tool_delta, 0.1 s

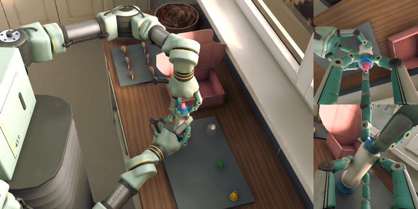R 98 978 799, 59 6 81, 81 0 -59, 48, tips 0 -41 147, 24 15 145, -24 14 145. L 87 916 811, 3 100 3, -35 -2 93, 31, tips 0 23 147, 19 -11 147, -22 -13 147. Base. Camera 1839, 0 74 67, 100 -1 0

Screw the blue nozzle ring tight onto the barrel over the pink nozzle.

R500500500500500500485t500523494i496485496m501487498 L496501501500500575485t500494498i494505497m507504497 B500500500
